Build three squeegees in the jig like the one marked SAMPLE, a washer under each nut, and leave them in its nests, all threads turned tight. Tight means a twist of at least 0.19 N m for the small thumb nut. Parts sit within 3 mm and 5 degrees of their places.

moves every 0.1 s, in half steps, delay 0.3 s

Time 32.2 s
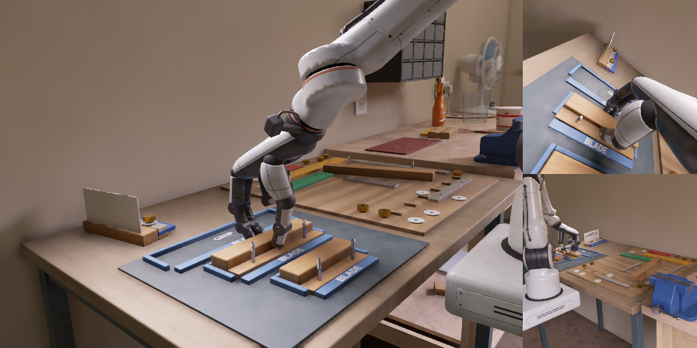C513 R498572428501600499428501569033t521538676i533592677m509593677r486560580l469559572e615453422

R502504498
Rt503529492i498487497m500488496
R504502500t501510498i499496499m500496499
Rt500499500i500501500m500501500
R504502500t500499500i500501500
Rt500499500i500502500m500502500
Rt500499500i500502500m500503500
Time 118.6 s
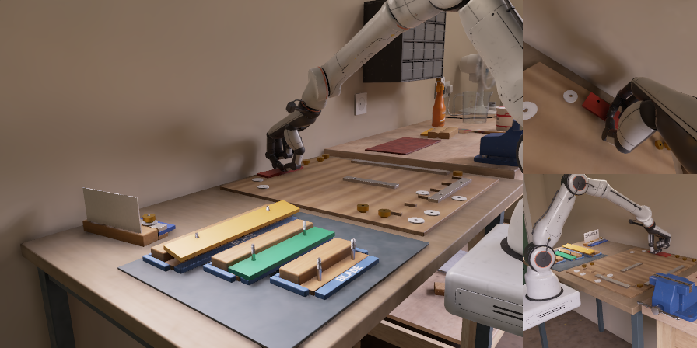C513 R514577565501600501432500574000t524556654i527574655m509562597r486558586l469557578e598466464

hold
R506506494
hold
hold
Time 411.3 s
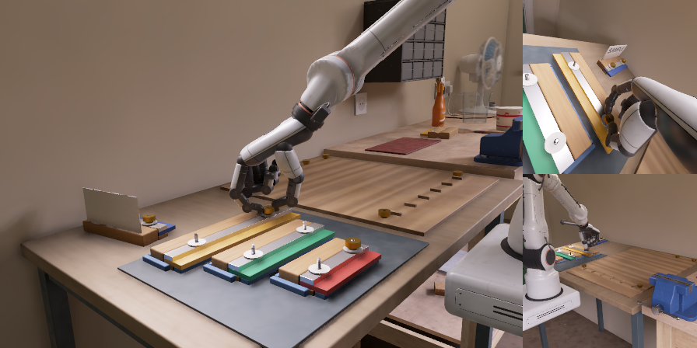C513 R499572458500600500403500523003t515548654i535582657m509563598r486559588l470557579e620452427

Rt508507497
Rt504499500i498501500
Rt503496500i499504500
Rt501495500i499505500
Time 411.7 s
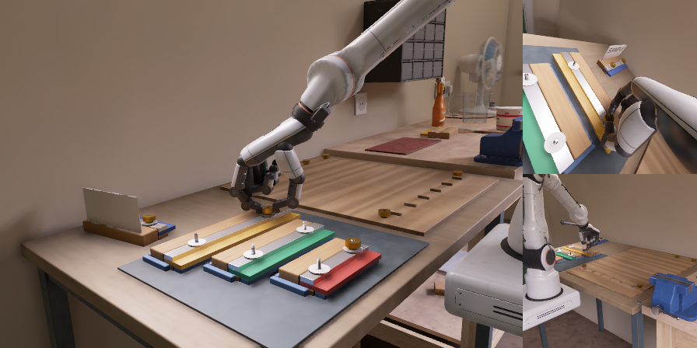C513 R499572458500600499403500523007t523546654i526585657m509563598r486559588l470557579e620452427

Rt497497500i503504500
Rt490500500i509500500
Rt486504500i514496500
Rt486507500i512494500
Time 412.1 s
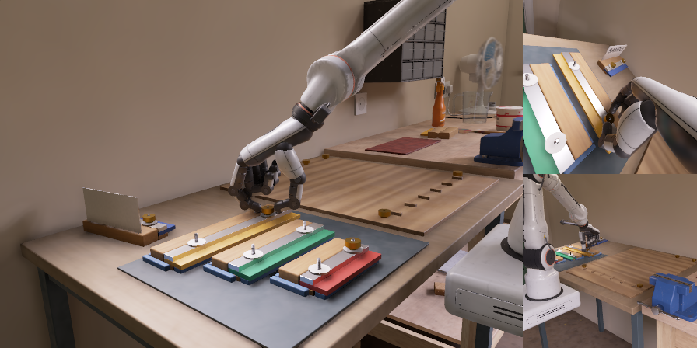C513 R499572458500600500403500523014t525541654i526590657m509563598r486559588l470557579e620452427

Rt493507499i506494499
Rt500508499i500493499
Rt506509498i496491497
Rt506508498i495492497
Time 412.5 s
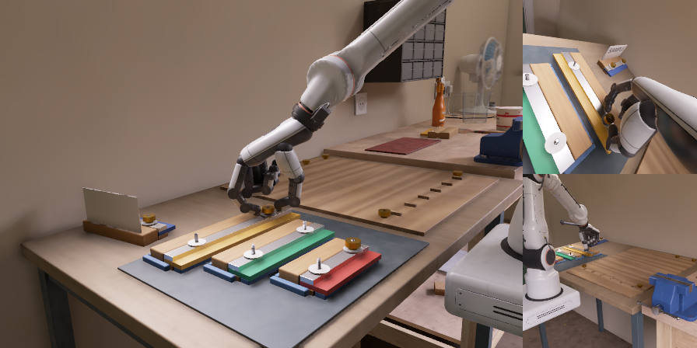C513 R499572458500600500403500523005t509547654i541584657m509563598r486559588l470557579e620452427

Rt506505499i496495498
Rt506504499i495496498
Rt508503498i495496497
Rt509503497i494497497
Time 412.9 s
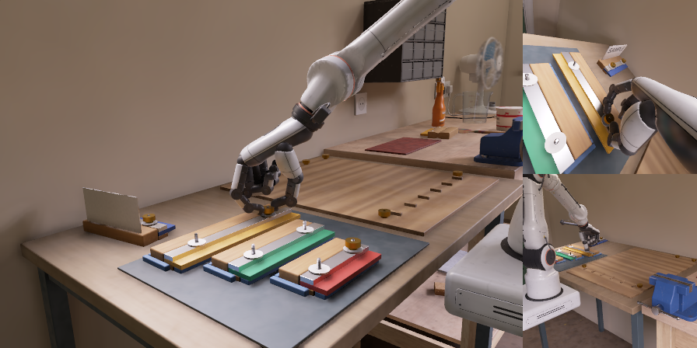C513 R499572458500600500403500523000t511552654i539580656m509563598r486559588l470557579e620452427

Rt510503497i494497497
Rt510504497i493496497
R502500496t510505497i494495497
Rt509506497i495495497
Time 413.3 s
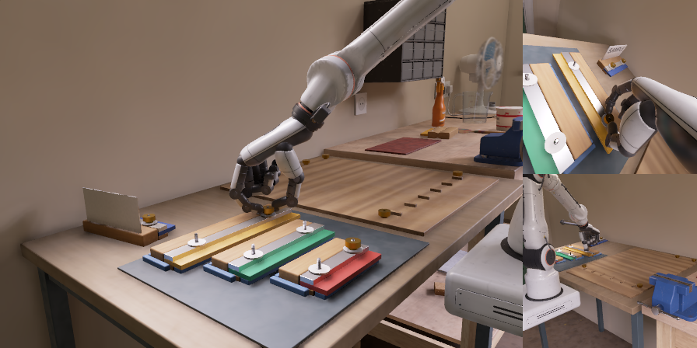C513 R499572458500600500403500523003t515549654i534582656m509563598r486559588l470557579e620452427

Rt508507497
Rt504498500i499503500
Rt503495500i500506500
Rt500496500i502505500
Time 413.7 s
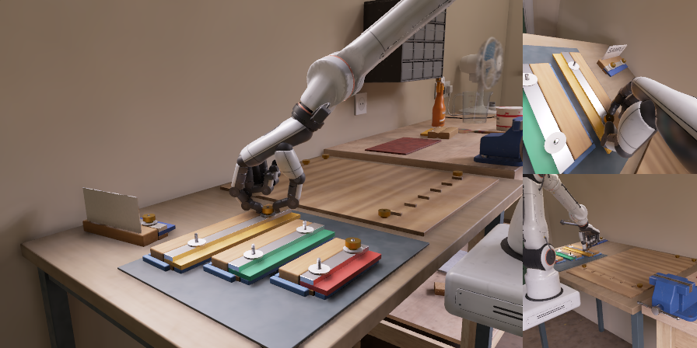C513 R499572458500600499403500523007t523545654i525584656m509563598r486559588l470557579e620452427

Rt493498500i506502500
Rt487503500i512498500
Rt485506500i514494500
Rt490507500i509494500
